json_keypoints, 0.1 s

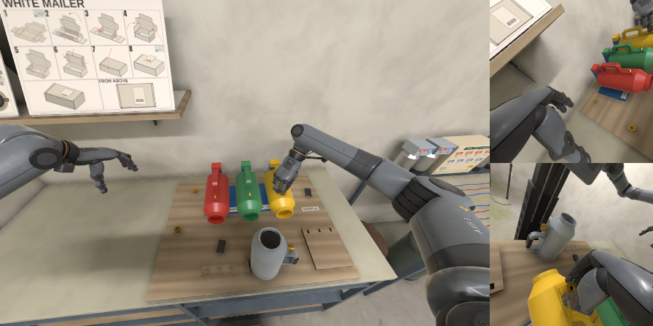R 557 -205 196, 0 0 -100, -58 81 0, 17, tips 17 30 123, 25 63 124, 6 64 124, -13 40 66. L 539 364 337, 0 0 -100, -91 42 0, 87, tips 17 5 123, 28 -98 125, 6 -99 125, -17 -99 121. Base. Head -5 41. Camera 135 -7 723, 75 -6 -66, -9 -100 0
{"right": {"points": [557.7, -204.8, 315.9, 568.0, -220.0, 195.9, 546.4, -190.1, 196.0], "thumb": [16.5, 30.3, 122.7], "index": [25.0, 63.2, 123.9], "middle": [5.6, 64.2, 123.7], "ring": [-13.1, 40.4, 66.0]}, "left": {"points": [538.7, 363.8, 456.5, 490.5, 387.0, 336.4, 587.5, 341.6, 336.6], "thumb": [17.0, 5.2, 123.3], "index": [28.3, -98.4, 125.0], "middle": [5.6, -98.5, 125.0], "ring": [-17.3, -98.9, 121.4]}, "base": [0.0, 0.0, 0.000], "head": [-0.086, 0.721]}

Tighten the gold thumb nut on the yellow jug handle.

{"right": {"points": [556.8, -205.1, 315.9, 557.7, -215.2, 195.9, 554.6, -194.8, 195.9], "thumb": [23.9, 75.7, 96.3], "index": [23.0, 39.8, 113.5], "middle": [5.6, 42.4, 112.0], "ring": [-13.1, 40.4, 63.2]}, "left": {"points": [538.2, 363.5, 457.2, 490.1, 386.9, 337.1, 587.2, 341.4, 337.3], "thumb": [17.3, 6.1, 123.9], "index": [28.4, -98.9, 124.9], "middle": [5.6, -98.3, 125.0], "ring": [-17.0, -99.2, 121.3]}, "head": [-0.085, 0.721]}
